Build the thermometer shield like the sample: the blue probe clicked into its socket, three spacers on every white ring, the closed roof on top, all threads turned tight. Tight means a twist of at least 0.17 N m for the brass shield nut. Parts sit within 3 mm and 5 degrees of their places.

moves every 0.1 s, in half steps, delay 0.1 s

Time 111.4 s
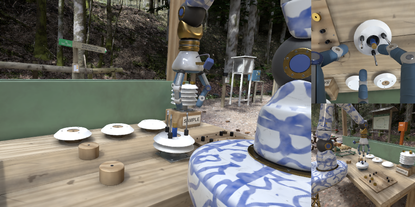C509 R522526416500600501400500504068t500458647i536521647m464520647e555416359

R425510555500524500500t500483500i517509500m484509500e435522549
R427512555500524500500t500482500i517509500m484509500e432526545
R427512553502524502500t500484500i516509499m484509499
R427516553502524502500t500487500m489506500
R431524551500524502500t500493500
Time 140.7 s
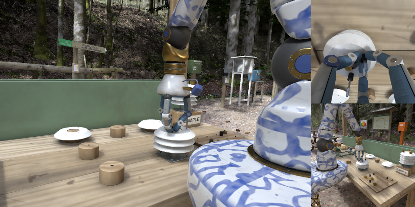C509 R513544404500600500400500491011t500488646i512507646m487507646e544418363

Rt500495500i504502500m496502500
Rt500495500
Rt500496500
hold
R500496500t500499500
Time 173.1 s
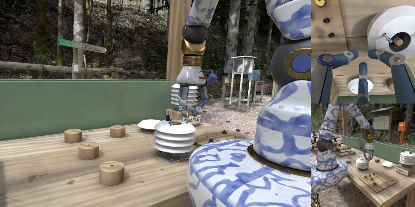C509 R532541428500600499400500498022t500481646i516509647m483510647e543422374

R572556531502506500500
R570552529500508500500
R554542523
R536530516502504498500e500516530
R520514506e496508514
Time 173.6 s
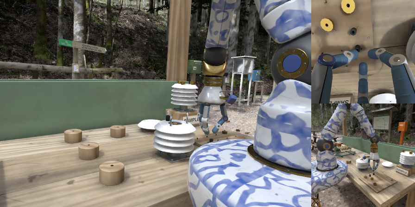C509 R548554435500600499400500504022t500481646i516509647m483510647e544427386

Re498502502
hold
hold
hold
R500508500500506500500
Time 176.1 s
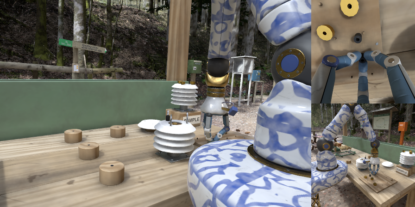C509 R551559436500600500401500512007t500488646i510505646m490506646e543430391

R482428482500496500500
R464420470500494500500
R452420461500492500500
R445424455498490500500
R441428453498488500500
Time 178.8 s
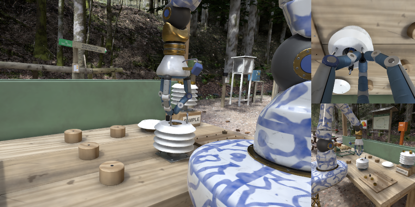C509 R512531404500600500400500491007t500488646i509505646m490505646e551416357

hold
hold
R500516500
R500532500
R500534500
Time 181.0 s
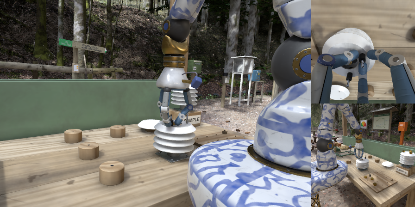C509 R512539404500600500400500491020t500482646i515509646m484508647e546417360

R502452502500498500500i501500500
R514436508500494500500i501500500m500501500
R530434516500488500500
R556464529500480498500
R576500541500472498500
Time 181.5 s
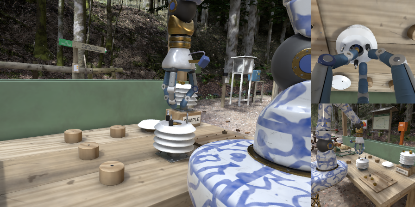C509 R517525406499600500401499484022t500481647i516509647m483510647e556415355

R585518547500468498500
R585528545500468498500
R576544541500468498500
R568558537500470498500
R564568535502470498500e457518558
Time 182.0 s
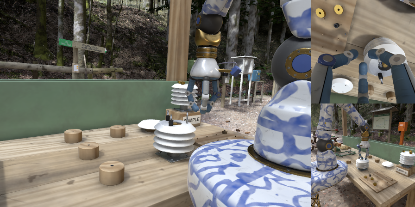C509 R538533418500600499410499456022t500481647i516509647m483510647e556416359

R560572533502468500500
R558572531502468500500
R556570529502470498500
R544554524502478498500
R530538516500484500500
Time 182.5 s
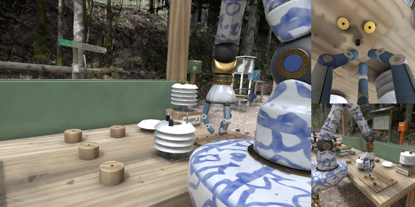C509 R554552426500600499426500433022t500481647i516509647m484510647e548422378

R516520506
R506506502502498500500
hold
hold
hold
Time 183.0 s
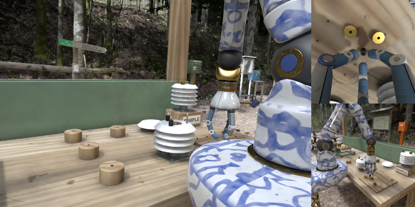C509 R557556428500600500430500429022t500481647i516509647m484510647e549425385

R498510498
R500522498
R500524500
R500520500
R500510500
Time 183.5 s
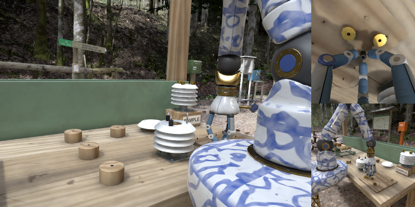C509 R557560428500600500430500429022t500481647i516509647m484510647e549427388

hold
hold
Rt500503500i497499500m503498500
Rt500506500i496498500m505497500
R500500500i496497500
Rt500506500i496497500m505497500
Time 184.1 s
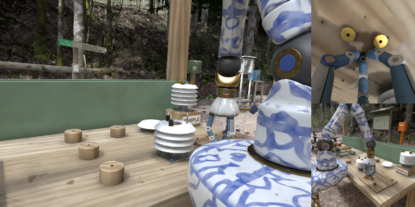C509 R557561428500600500430500429015t500485647i514508647m487508647e549427389

Rt500506500i495497500m505497500
Rt500506500i495497500m505497500
Rt500503498i495497497m505497497
Rt500508494i489494492m511493492
Rt500512492i483491488m517490488
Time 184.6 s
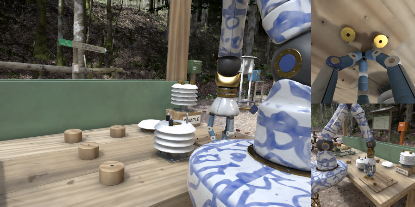C509 R557561428500600500430500429009t500489647i511506647m489506648e549427389

Rt500513493
R500496500m516492490
R498476500500502500500
R492454496500504500500m517492490
R476440488500514500500i485490490
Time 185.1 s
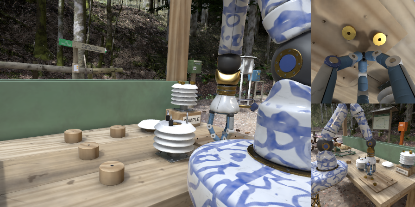C509 R556557428500600500429500430007t500490646i510507646m490505646e549426387

R462436482500526500500
R454438481500532500500
R452442479498534500500
R452446479498534500500
R450448479500534500500
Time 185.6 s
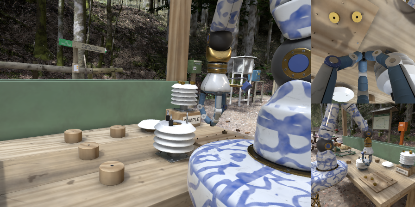C509 R545541422500600500413500450007t500490646i511506646m490505646e550419369

R448450477500534500500m517493490
R448452475498534500500
R444458475498532500500
R444468475500530502500
R454480479500526502500
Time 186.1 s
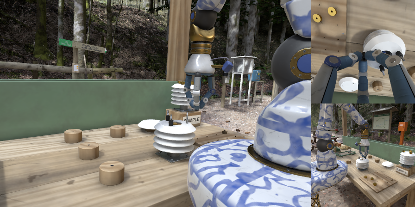C509 R531528416501600500402501479007t500490646i511506646m490505646e556415358

R468490484498518502500
R482496492498508500500
hold
hold
hold
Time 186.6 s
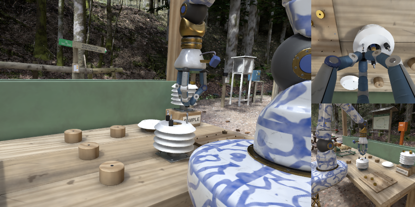C509 R525526413501600500400501490007t500490646i511506646m490505646e556415356

hold
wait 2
R502508500
R504516500
R502518500
R500514500
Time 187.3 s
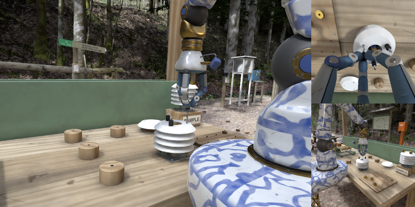C509 R525528413500600500400500490007t500490646i511506646m490505646e555415357

R500512500t500511494m517494489
R500510500
R500506500
hold
hold
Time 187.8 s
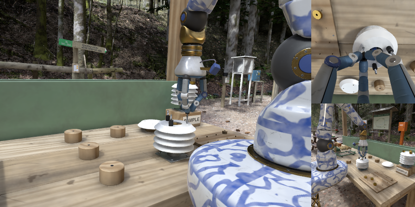C509 R525531413500600500400500490007t500490646i512505646m491506646e553416358

R500516500i483492490m515492491
R500532500
R500534500500502500500
R502528500i481494490m514490491
R502516500
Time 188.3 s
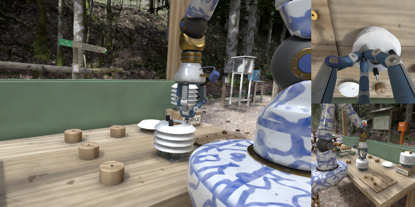C509 R525536413500600500400500491007t500490646i512504646m492508646e549417360

hold
R500500498
Ri481494490m514489491
Rt500508496i486496493m511492493
R500500500500502500500t500503499i495498498m504497498
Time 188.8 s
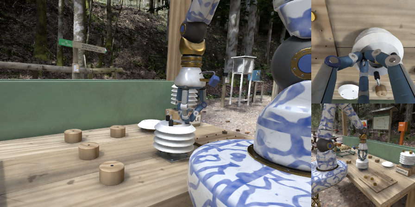C509 R525538413500600500400500491007t500490646i511505646m491507646e548417362

R500500500500506500500t500499500i501500500m500501500
R500500500500508500500t500499500i502500500m500501500
R500500500500508500500t500498499m499501499
R500500500500508500500t500498499i502501499m499501499
R500496500500508500500t500494500i505503500m495503500
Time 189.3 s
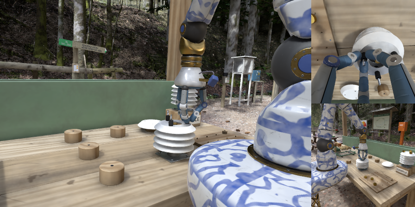C509 R525538413500600500400500496011t500488646i514506647m489508646e548417361

R500474500t500489500i509506500m490505500
R498450502t500484501i513509501m486507501
R496440512t500482500i515510500m484508500
R490442526500502500500t500482500i516510500m483509500
R481468548t500482500i516510500m483509500
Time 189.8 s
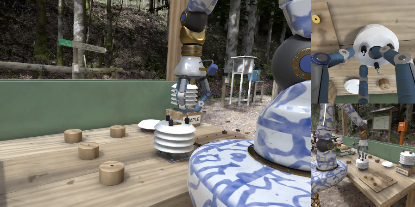C509 R525529414500600500400500500043t500470646i526514647m476515647e553416358

R475496566500502500500t500482500i516510500m483509500e440516535
R471510574t500482500i516510500m483509500
R471510572500502500500t500483500i516510500m484509500
R473510570t500483500i516509500m484509500
R471514572502502502500t500483500i516509500m484509500
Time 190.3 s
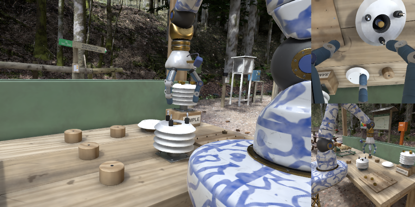C509 R518526431500600499400501502100t500442647i550529647m451529647e541420367

R473520570502504502500t500486500m488507500
R475528568
R475536566502502500500
R475540564502502500500
R477542560502504502500
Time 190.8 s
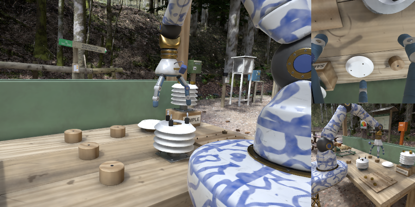C509 R510534452501600499400501504138t500423647i566538647m434538647e527434385

R477544560e469552550
R477546560
R477546562502502500500
R477544562502504500500
R477542560
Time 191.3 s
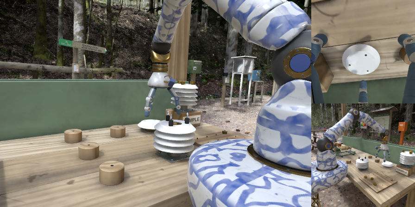C509 R503546468501600499400501507138t500422647i566538647m434538647e520450399

R481538550502502502500
R486530540502502502500
R492514522
R496504506
hold
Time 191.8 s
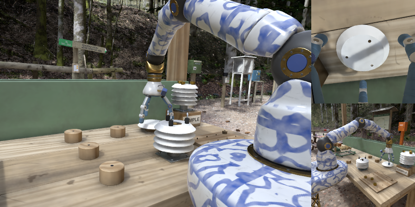C509 R499553479500600500400500508138t500422647i566538647m434538647e519460407

hold
hold
R500518504
R500536508
R500542506
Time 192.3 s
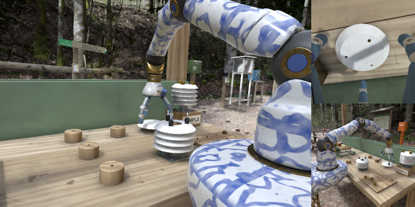C509 R499556479500600500400500508138t500422647i566538647m434538647e519463408

R500536502
R500520500
hold
R500500498
hold
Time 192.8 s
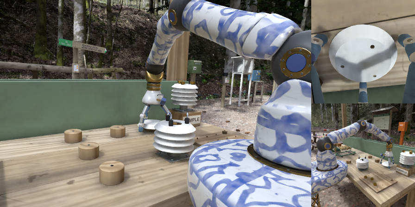C509 R499562480500600500400500508138t500422647i566538647m434538647e518465409

Rt500504500i498499500m502499500
Rt500509500i494496500m507496500
Rt500512500i491495500m510495500
Rt500509500i491495500m509495500
Rt500506500i492496500m507496500
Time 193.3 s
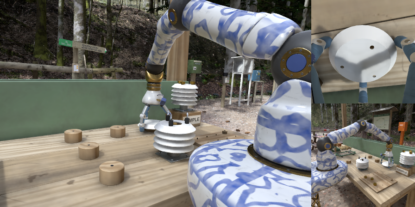C509 R499562480500600500400500508120t500433647i559534647m442534647e518465409

Rt500496500i499500500m501499500
Rt500499501i495497501m506496501
Rt500501501
R500496500t500506501i491495501m510495501
R502474494500502500500
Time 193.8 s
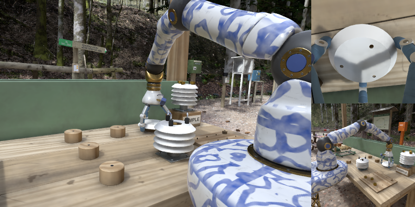C509 R499562480500600500400500508118t500431647i557532647m443532647e518465409

R506452486500504500500
R514438462500510500500m508496501e500440460
R521434440500514500500e501422442
R523434426498518500500e507418434
R527436424498520498500
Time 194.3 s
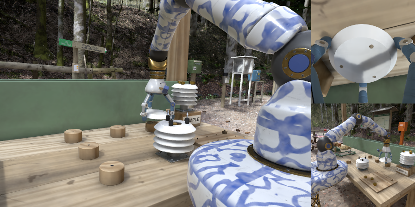C509 R502548470499600501401499517116t500432647i557532647m444532647e519452401

R527440424498520498500
R527440420498520500500
R529442418498520498500
R529448418498520498500
R529462412498520498500
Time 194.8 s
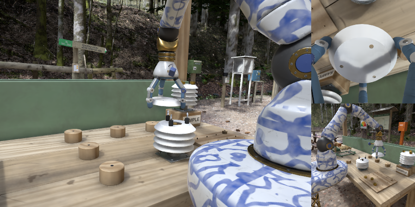C509 R510532448500600501406499535116t500432647i557532647m444532647e525432381

R531478408498518498500
R533490406498518498500
R533498408498518500500
R525500426498516500500
R517500450498512498500
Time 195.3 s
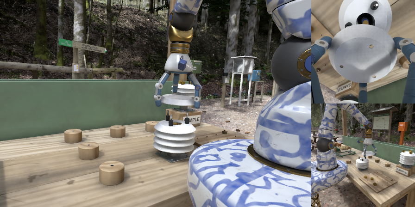C509 R518529423499600501414499551116t500432647i557532647m444532647e540419363

R508500474
hold
hold
R500500500
hold
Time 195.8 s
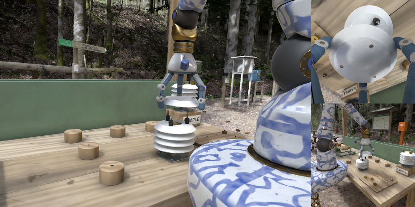C509 R520529419500600500416500554116t500432647i557532647m444532647e545417359

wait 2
R492506488
R486514476
R484518472
R484520476
R490520484
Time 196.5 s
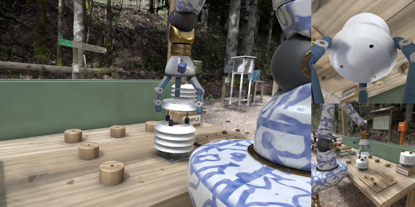C509 R517531415500600500416500554116t500432647i557532647m444532647e545417358

R494520492
R498518496
R500518498
R500518500m508495501e480506502
R500518500
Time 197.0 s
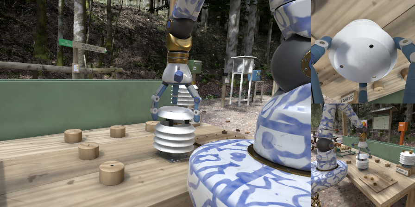C509 R516537412500600500416500554116t500432647i557532647m444532647e541418359

hold
R502502500
hold
hold
R500508500
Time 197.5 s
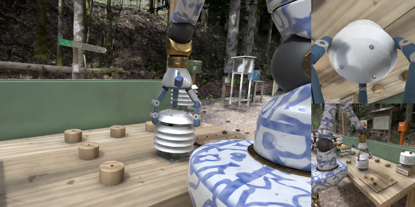C509 R516539412500600500416500554116t500432647i557532647m443531647e539419360

R500516500
R500512500
R500504500
hold
hold
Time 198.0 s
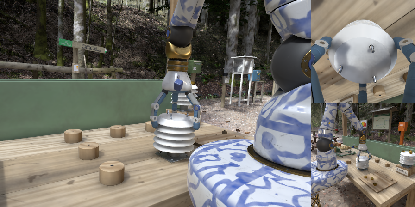C509 R516542412500600500416500554116t500432647i556532647m443531647e537420361

Rt500504501i494497501m506497501
Rt500501500i498499500m502499500
Rt500499500i501500500m499500500
Rt500499500i501501500m499501500
Rt500498500i501501500m499501500
Rt500498500i502501500m498501500
Rt500495500i505503500m494504500
Rt500494500i508505500m492505500
Rm494505500
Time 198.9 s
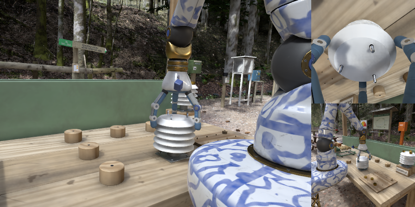C509 R516542412500600500416500554128t500426647i561535647m438535647e537420361

hold
hold
hold
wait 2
R500474500t500503500i498499500m502499500
R500450500t500509500i493496500m507496500
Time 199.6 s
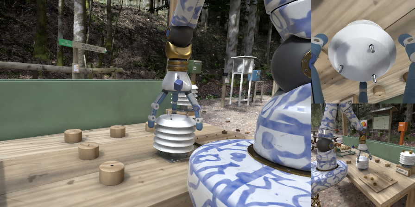C509 R516541412500600500416500554138t500423647i567538647m433539647e537420361

R502436500t500512500i490495500m510494500
R504434502500498500500i490495500m510494500
R524448508500490500500t500506500i490495500m510494500
R546466513500480500500t500504500i490494500m510494500
R562486519500474498500t500505500i490494500m510494500
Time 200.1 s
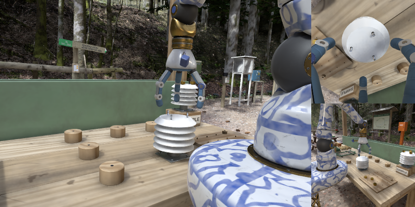C509 R519526413500600500413499549108t500437647i553531647m447530647e550416356

R568500521500472498500t500506500i490494500m510494500
R568506521500472498500t500508500i490494500m510494500
R570506521500470498500t500508500i490494500m510494500
R570506521500470498500t500509500i490494500m510494500
R570508521500470500500t500508500i489494500m511494500
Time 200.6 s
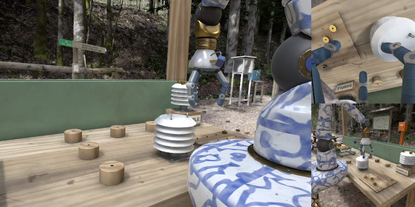C509 R538526419500600500403500524078t500447647i538522647m462522647e557415356

R568512521500470500500t500509500i489494500m511494500
R566516521500470498500t500512500i489494500m511494500
R564526519500470498500t500512500i495497500m505497500
R560534517502470498500t500513500i496497500m504498500
R558540517502470498500t500507499i498499499m502499499e468514544
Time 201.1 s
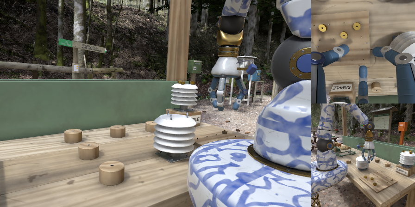C509 R556531424499600499400499496046t500464647i525514647m476514647e555416361

R556544517500470498500t500504498i493496498m507496498e469518552
R554546517500470498500t500503500i499500500m501499500
R554546515500470500500t500502500i499500500m501499500
R554544515502470500500t500505499i496498498m504498498
R554544515502470498500t500502500i501501500m498501500
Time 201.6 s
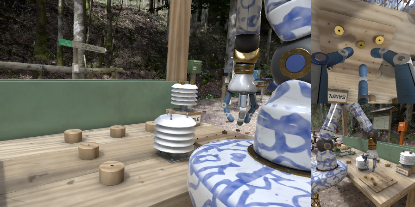C509 R571543429499600499405499468036t500471646i521512646m479512646e549421376

R554544515500470498500t500501500i499499500m501500500
R554544515500470500500t500503499i497498499m503498499
R546538513502474500500t500504498i495497498m505497498e538520542
R536530510502480500500t500500501i503502501m497502501e540514530
R520514506i505503502e526506514
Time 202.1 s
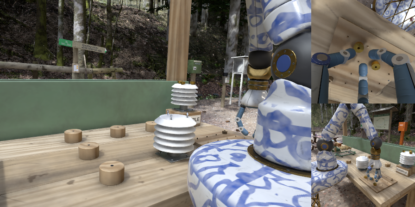C509 R585555433500600500417500444026t500476645i517510644m483510644e556427391

R506504502500496500500
hold
hold
hold
R500502500500506500500
R502504502500514500500
